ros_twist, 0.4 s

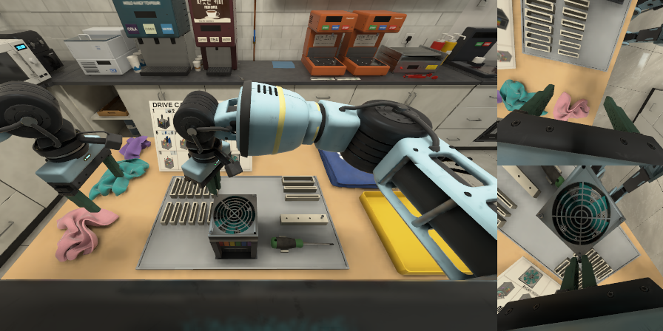R 392 90 218, 0 1 -100, -87 49 0, 8. L 366 347 244, 0 1 -100, -100 1 0, 93. Base. Head 0 46. Camera 116 0 587, 69 0 -72, 0 -100 0

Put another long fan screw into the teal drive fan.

right_twist: {linear: {x: 0.000, y: 0.000, z: -0.009}, angular: {x: 0.00, y: 0.00, z: 0.11}}
right_gripper: {position: 0.000}
left_twist: {linear: {x: 0.000, y: 0.000, z: 0.000}, angular: {x: 0.00, y: 0.00, z: 0.00}}
left_gripper: {position: 0.093}
cmd_vel: {linear: {x: 0.000, y: 0.000}, angular: {z: 0.000}}
head: {pan: 0.00, tilt: 0.00}
